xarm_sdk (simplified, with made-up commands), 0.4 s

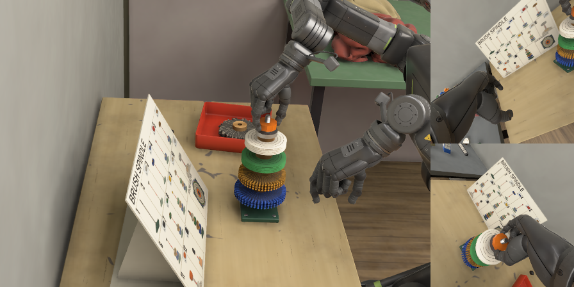R 489 74 238, 0 0 -100, 89 45 0, 22, tips 13 21 124, 17 73 125, 6 43 69, -10 40 61, -21 39 56. L 394 365 242, 0 0 -100, -100 0 0, 36, tips 15 -12 124, 15 -81 125, 6 -44 74, -10 -40 66, -22 -39 59. Base. Camera 724 1479 1027, -7 -85 -51, -100 5 6
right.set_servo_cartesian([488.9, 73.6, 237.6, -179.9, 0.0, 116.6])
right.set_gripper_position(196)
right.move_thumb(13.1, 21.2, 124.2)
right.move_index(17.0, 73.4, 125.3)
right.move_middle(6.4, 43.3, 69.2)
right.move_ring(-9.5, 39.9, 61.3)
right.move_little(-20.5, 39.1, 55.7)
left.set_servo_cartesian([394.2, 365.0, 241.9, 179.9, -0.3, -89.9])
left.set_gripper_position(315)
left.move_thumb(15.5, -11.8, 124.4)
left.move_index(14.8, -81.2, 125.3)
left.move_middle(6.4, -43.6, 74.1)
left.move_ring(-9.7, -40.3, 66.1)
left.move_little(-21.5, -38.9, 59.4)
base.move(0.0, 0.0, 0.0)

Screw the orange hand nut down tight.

right.set_servo_cartesian([490.5, 73.4, 238.1, -179.9, 0.1, 70.8])
right.set_gripper_position(63)
right.move_thumb(18.7, 46.0, 117.3)
right.move_index(17.9, 50.4, 118.7)
right.move_middle(6.5, 43.3, 64.4)
right.move_ring(-9.5, 40.3, 57.9)
right.move_little(-20.5, 39.1, 53.1)
left.set_servo_cartesian([394.3, 365.6, 241.6, 179.9, -0.3, -89.9])
left.set_gripper_position(313)
left.move_index(14.9, -80.7, 125.3)
left.move_middle(6.4, -43.6, 74.2)
left.move_ring(-9.8, -40.2, 65.5)
left.move_little(-21.6, -39.5, 59.1)
base.move(-0.1, 0.0, 0.0)
